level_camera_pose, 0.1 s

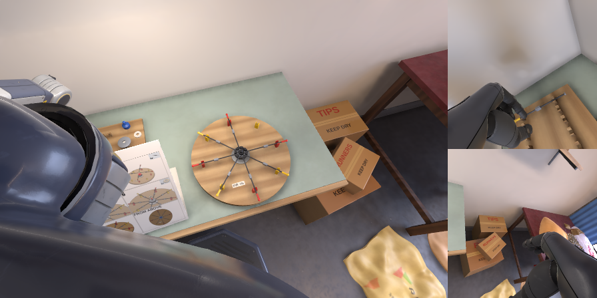R 503 252 65, 0 100 0, 43 0 91, 96, tips 15 -12 123, 21 106 124, 4 106 125, -13 107 122, -28 104 102. L -544 617 347, 0 100 -1, 93 0 38, 3, tips 15 -34 124, 16 -60 125, 6 -44 74, -10 -40 66, -22 -39 60. Base. Head 25 62. Camera 1505, 0 88 47, 100 0 0
R626563266500600500543500591096t500500500i500500500m500500500r500500500l500500500 L364654337500600499593500538003t500500500i500500500m500500500r500500500l500500500 B500500500 E500500

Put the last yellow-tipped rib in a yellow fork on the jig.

L354660335500600500595500531004t500500499l500499499 E499500
